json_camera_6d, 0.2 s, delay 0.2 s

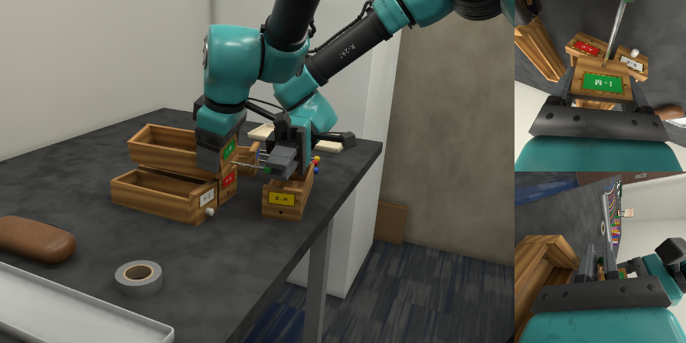R 37 -6 803, -39 56 -73, -7 -81 -58, 13. L -69 -36 824, -15 75 65, -38 56 -74, 70. Camera 1163, 3 -93 -36
{"right": {"position": [0.037, -0.006, 0.803], "rotation": [0.916, 0.175, -0.361, -0.074, -0.811, -0.580], "gripper": 0.013}, "left": {"position": [-0.069, -0.036, 0.824], "rotation": [0.913, 0.357, -0.198, -0.379, 0.559, -0.738], "gripper": 0.070}}

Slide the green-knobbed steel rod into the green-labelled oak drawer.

{"right": {"position": [0.010, -0.011, 0.813], "rotation": [0.914, 0.178, -0.365, -0.073, -0.812, -0.580], "gripper": 0.001}, "left": {"position": [-0.069, -0.036, 0.824], "rotation": [0.912, 0.359, -0.197, -0.380, 0.559, -0.737], "gripper": 0.060}}
